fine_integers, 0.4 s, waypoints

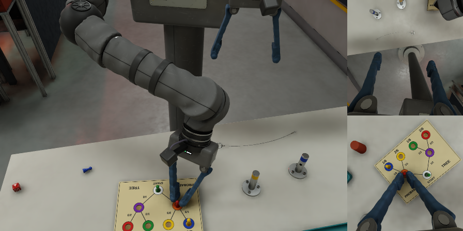R 617 107 27, 38 -13 -92, -29 -96 2, 7. L 358 212 265, 0 0 -100, 6 -100 0, 124. Camera 931 179 634, -68 -17 -72, -21 98 -3
61748,10739,2741,29677,-4250,6113,711,35799,21160,26543,-31398,-916,-14,12400

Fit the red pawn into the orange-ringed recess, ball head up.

61647,10720,3339,29676,-4250,6096,1399,35801,21161,26542,-31398,-916,-14,12400
